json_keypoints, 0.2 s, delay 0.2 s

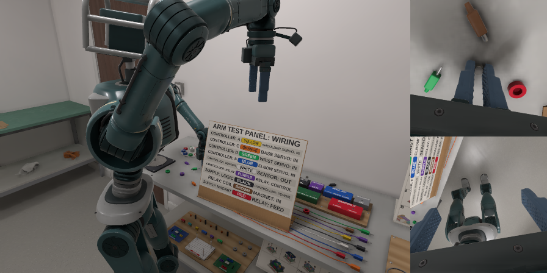R 393 -137 556, 0 0 -100, 0 -100 0, 110. L 271 403 16, 1 0 -100, 50 -87 1, 12. Base. Camera 229 -815 701, 3 93 -37, 100 -4 0
{"right": {"points": [392.6, -137.3, 676.2, 392.7, -72.4, 556.2, 392.7, -202.4, 556.2]}, "left": {"points": [269.1, 403.1, 135.6, 278.8, 389.3, 15.6, 262.8, 417.3, 15.5]}, "base": [0.0, 0.0, 0.000]}

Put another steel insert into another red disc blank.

{"left": {"points": [269.0, 403.0, 141.7, 275.7, 394.6, 21.8, 265.8, 411.9, 21.7]}, "base": [-0.1, 0.0, 0.000]}
